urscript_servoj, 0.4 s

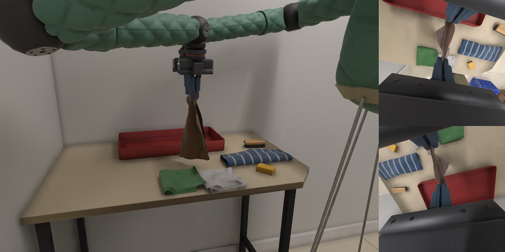R joints 84 25 -97 102 89 -80 -75, 701 57 266, -11 6 -99, 47 88 1, 2. L joints 69 44 -83 124 70 -90 51, 619 101 267, 6 -3 -100, -47 -88 0, 3. Torso joints 865. Base. Camera -55 697 417, 73 -62 -28, -65 -76 0
servoj([1.4615, 0.4277, -1.6902, 1.7751, 1.5545, -1.3882, -1.3140]) # right
rq_move(250) # right
servoj([1.2097, 0.7605, -1.4431, 2.1586, 1.2222, -1.5681, 0.8867]) # left
rq_move(248) # left
set_torso([0.865])
set_base([0.000, 0.000, 0.0000])

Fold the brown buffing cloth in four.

servoj([1.4459, 0.3902, -1.6932, 1.7283, 1.5422, -1.3819, -1.3217]) # right
rq_move(255) # right
servoj([1.1942, 0.7871, -1.4467, 2.1390, 1.2093, -1.5442, 0.8451]) # left
rq_move(255) # left
set_base([0.000, 0.000, -0.0004])
